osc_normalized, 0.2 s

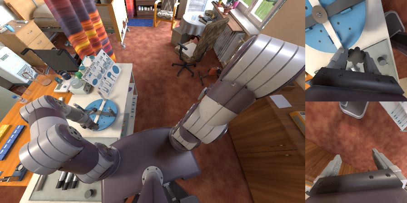R 204 -419 395, -1 0 -100, 85 53 -1, 94. L 349 349 146, 0 0 -100, -82 -57 0, 46. Base. Camera 6 -18 926, 48 -14 -87, -27 -96 0

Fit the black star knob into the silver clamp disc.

[0.002, 0.002, 0.000, 0.000, 0.000, 0.000, -1.00, 0.253, 0.021, 0.001, -0.009, 0.002, 0.371, 0.24, 0.000, 0.000, 0.000]
